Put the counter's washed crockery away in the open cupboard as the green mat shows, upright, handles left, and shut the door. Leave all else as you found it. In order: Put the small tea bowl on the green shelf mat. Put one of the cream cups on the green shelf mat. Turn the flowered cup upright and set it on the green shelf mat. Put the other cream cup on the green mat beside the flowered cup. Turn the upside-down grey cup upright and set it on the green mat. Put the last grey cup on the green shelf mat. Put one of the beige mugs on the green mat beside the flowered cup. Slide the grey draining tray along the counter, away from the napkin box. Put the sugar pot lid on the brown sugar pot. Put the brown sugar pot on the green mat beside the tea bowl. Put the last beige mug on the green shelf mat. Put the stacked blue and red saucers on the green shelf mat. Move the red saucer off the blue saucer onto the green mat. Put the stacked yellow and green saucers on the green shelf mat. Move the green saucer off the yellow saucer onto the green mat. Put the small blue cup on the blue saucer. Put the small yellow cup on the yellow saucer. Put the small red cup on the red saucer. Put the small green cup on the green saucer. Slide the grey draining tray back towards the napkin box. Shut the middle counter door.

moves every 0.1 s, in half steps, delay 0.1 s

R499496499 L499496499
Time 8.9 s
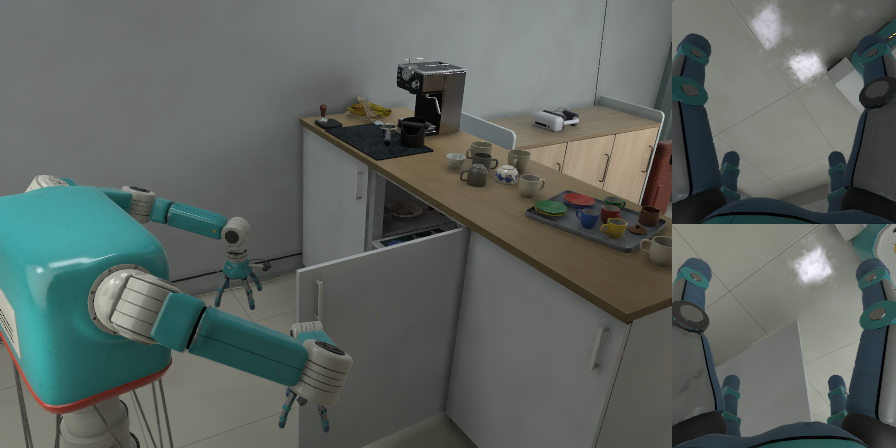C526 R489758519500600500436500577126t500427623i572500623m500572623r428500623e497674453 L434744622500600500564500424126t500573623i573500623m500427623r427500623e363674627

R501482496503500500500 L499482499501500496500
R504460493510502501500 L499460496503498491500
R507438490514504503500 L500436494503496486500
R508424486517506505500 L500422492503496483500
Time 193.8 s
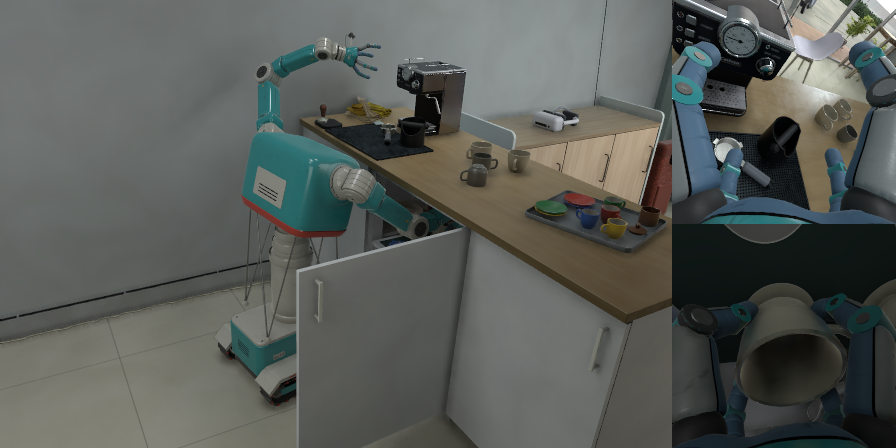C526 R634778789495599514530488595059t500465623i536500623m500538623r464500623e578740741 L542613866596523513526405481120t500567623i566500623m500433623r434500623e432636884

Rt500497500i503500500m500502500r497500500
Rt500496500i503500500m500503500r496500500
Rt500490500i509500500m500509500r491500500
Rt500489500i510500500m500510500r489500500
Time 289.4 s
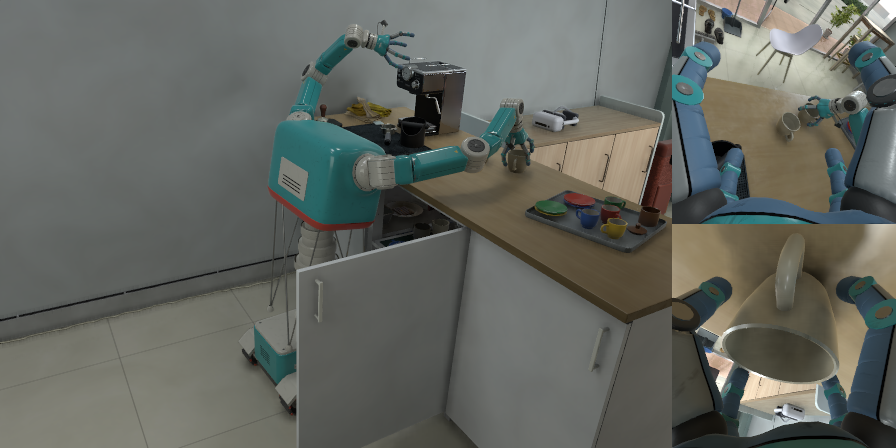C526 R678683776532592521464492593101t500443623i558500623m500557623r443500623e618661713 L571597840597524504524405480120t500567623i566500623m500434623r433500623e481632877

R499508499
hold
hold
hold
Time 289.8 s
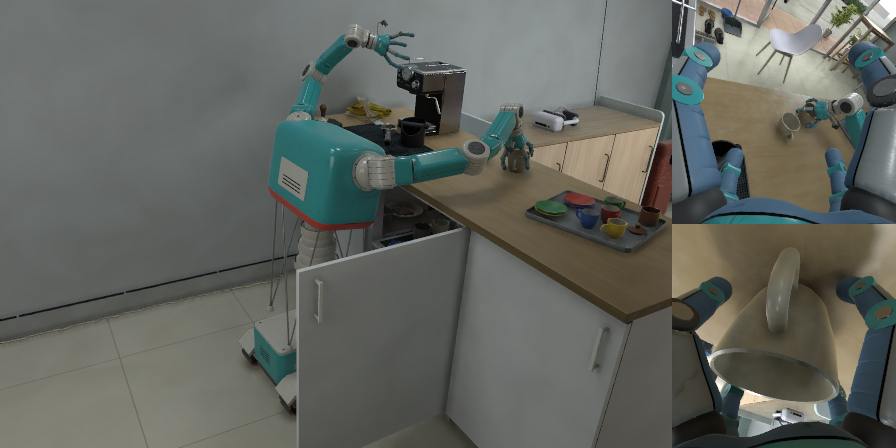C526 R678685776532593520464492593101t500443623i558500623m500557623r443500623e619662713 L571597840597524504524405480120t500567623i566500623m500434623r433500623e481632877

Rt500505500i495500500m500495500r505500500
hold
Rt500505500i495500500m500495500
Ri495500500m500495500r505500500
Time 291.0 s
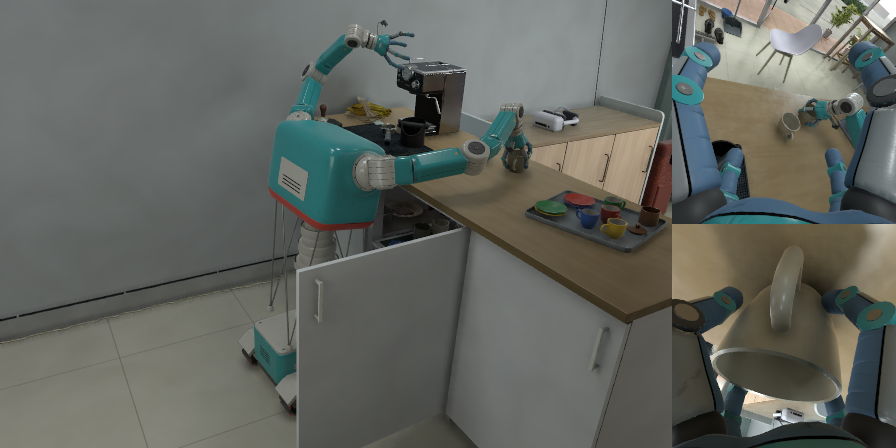C526 R678685776532593520464492593078t500452623i545500623m500544623r454500623e619661713 L571597840597524504524405480120t500567623i566500623m500434623r433500623e481632877

Rt500505500i501500500m500501500
Rt500505500m500501500
Rt500503500i494500499m500494499r506500500
R497496500t500508499i485500498m500484498r514500499
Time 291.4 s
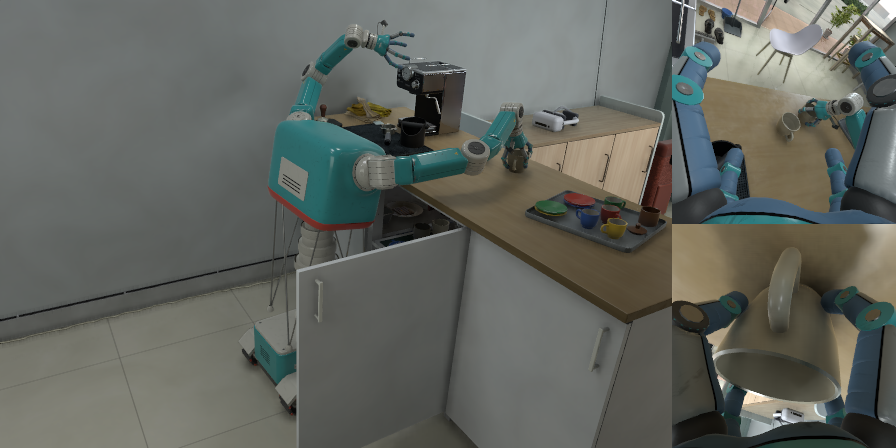C526 R678685776532593520464492593074t500456623i545500623m500544623r453500623e619661713 L571597840597524504524405480120t500567623i566500623m500434623r433500623e481632877

Rt500513497i477500495m500475494r522500496
Rt500514497r522500496
Rr520500496
hold
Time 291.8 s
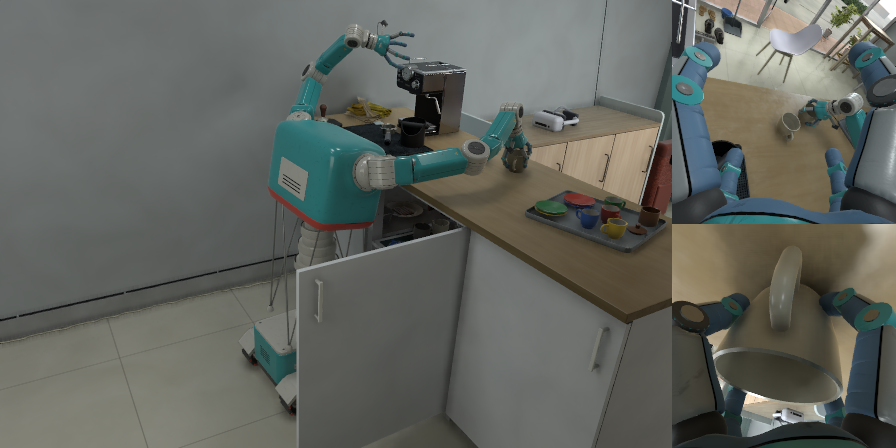C526 R678685776532593520464492593070t500457623i543500623m500541623r456500623e619662713 L571597840597524504524405480120t500567623i566500623m500434623r433500623e481632877

hold
R499488499r519501497
R499480499
R499468499501500496500
R496458499504500490500
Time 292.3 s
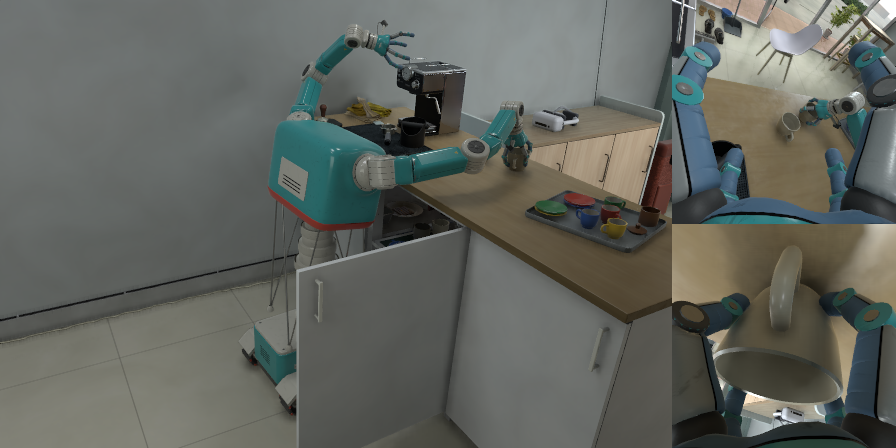C526 R678683776532593520464492593070t500457623i543500623m500541623r456500623e618661713 L572597840597524504524405480120t500567623i566500623m500434623r433500623e481632877

R497448497507500487500
R494442497510500484500
R490440493511500483500
R481444488511500483500i478501496r519501497
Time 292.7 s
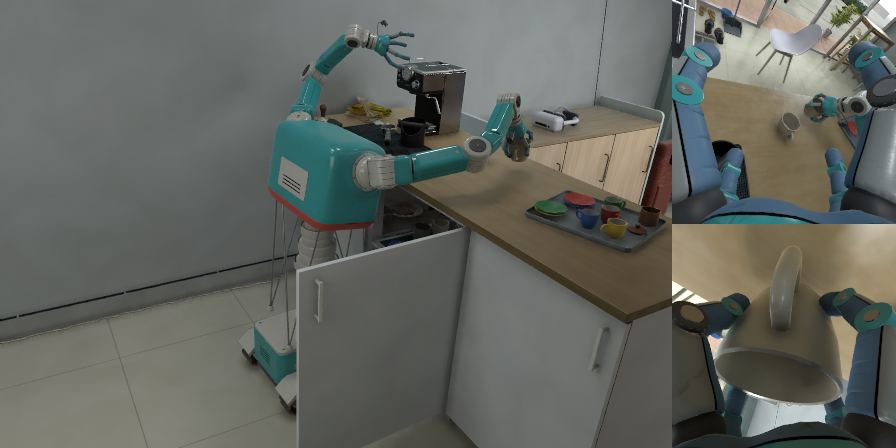C526 R678672776541587525463491592070t500457623i543500623m500541623r456500623e619658710 L571597840597524504524405480120t500567623i566500623m500434623r433500623e481632877

R473448482511500483500i478501496r519501497
R467452479510500484500i478501496r519501497e505496446
R467462479507500487500i478502495m501478495r519502497
R471472484506500491500i478502495m501478495r519502497
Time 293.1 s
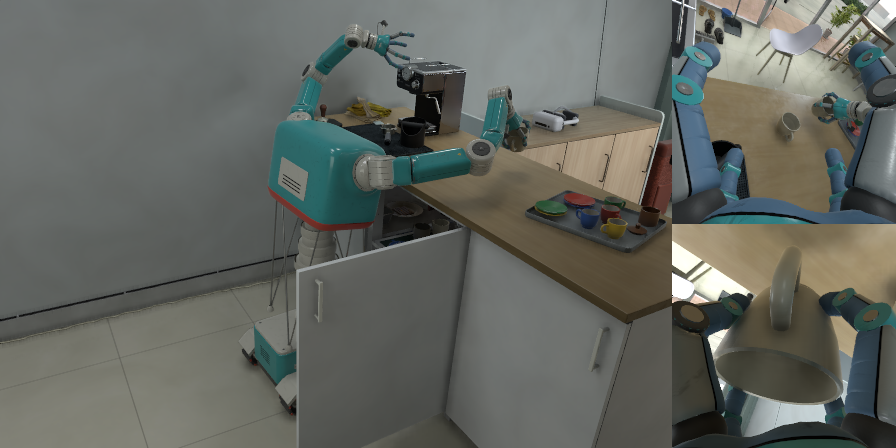C526 R672662773552579532462488592070t500457623i543500623m500541623r456500623e620657700 L571598840597524504524405480120t500567623i566500623m500434623r433500623e481632878

R483484489504500496500i478502495m501478495r519502497
Ri478502495m501478495r519502497
Ri478502495m501478495r519502497
Ri478502495m501478495r519502497
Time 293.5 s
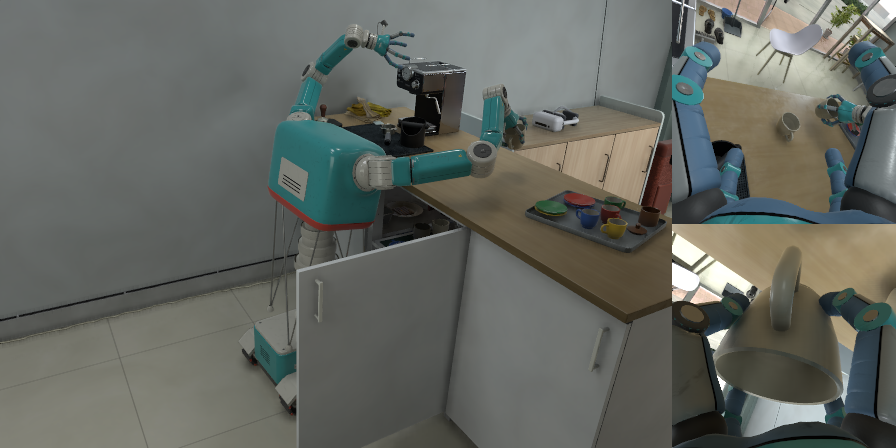C526 R670660771554577533462487591070t500457623i543500623m500541623r456500623e621657695 L572597840597524504524405480120t500567623i566500623m500434623r433500623e481632877

Ri478502495m501478495r519502497
Ri478502495m501478495r519502497 B496500502
R497496500i478502495m501478495r519502497 B489500504
Ri478502495m501478495r519502497 B481500508
R494492497i478502495m501478495r519503497 B474500512
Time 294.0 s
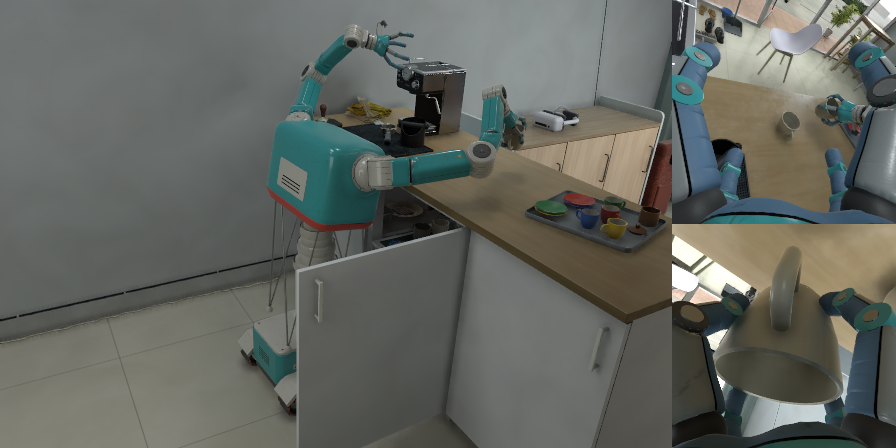C526 R668660771554577533461487591070t500457623i543500623m500541623r456500623e619657694 L570598840597524504525405480120t500567623i566500623m500434623r433500623e479632876

Ri478503495m501478495r519503497 B467500516
Ri478503495m501478495r519503497 B460500519
Ri478503495m501478495r519503497 B452500522
R496494499i478503495m501478495r519503497 L494496497 B446500524
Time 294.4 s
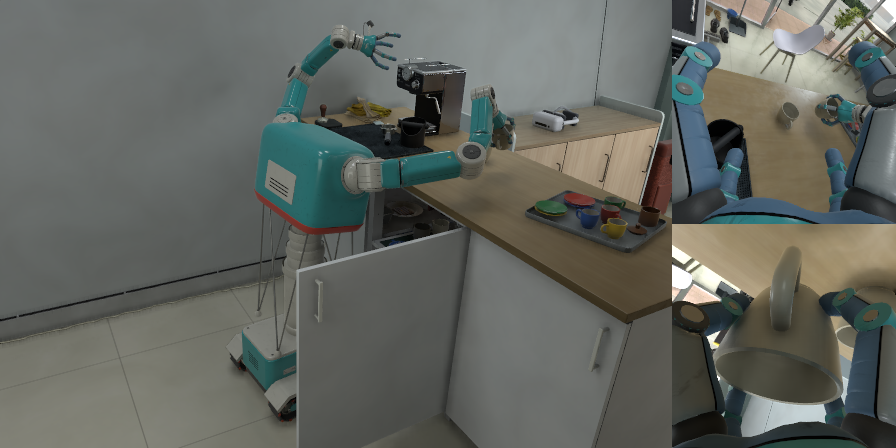C526 R656660768553577535458487590070t500457623i543500623m500541623r456500623e609657691 L555598834597524508525405480120t500567623i566500623m500434623r433500623e463632868

Ri478503495m501478495r519503497 B442501527
Ri478503495m501478495r519503497 L497498500 B437501531
Ri478503495m502478495r519503497 B434500536
Ri478503495m502478495r519503497 B431500541
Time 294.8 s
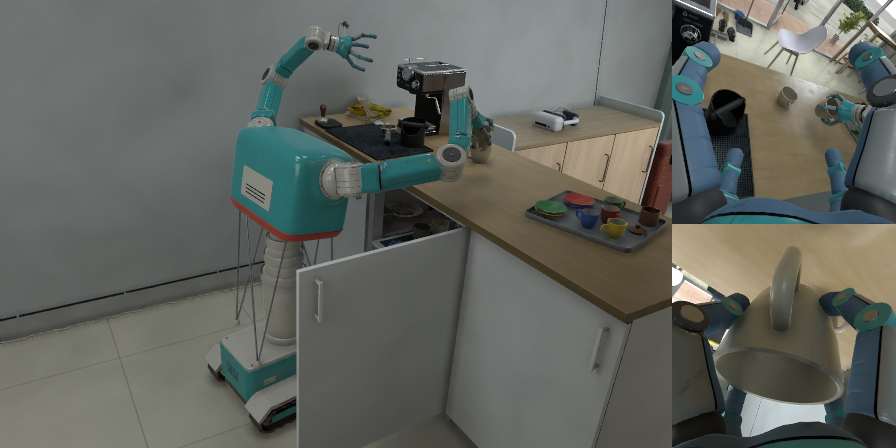C526 R634660762551577538454487588070t500457623i543500623m500541623r456500623e591657682 L530598823596524512526405482120t500567623i566500623m500434623r433500623e437632852

R496494499i478503495m502477495r519503497 B429500541
Ri478503495m502477495r519503497 B428500544
Ri478503495m502477495r519503497 B428499546
Ri478503495m502477495r519504497 B429499547
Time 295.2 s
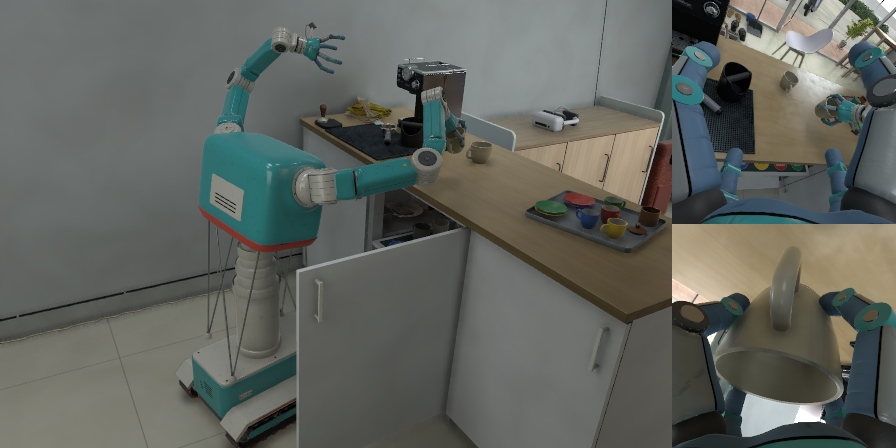C526 R607660754548577541448487585070t500457623i543500623m500541623r456500623e570657672 L500598807595524519527405483120t500567623i566500623m500434623r433500623e405632830

Ri478503495m502477495r519504497 B431500545
Ri478504495m502477495r518504497 B434500544
Ri478504495m502477495r518504497 B437500546
Ri478504495m502477494r518504497 B442500543
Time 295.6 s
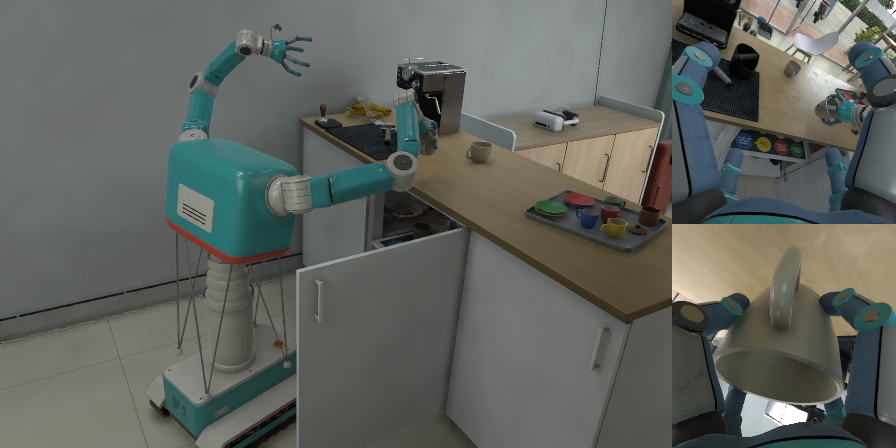C526 R581660746545577545442487580070t500457623i543500623m500541623r456500623e551657661 L470598791593524526529405486120t500567623i566500623m500434623r433500623e374632807

Ri478504495m502477494r518504497 B446500542
Ri478504495m502477494r518504497 B453501539
Ri478504495m502477494r518504497 B459501537
Ri478504495m502477495r518504497 B466501536
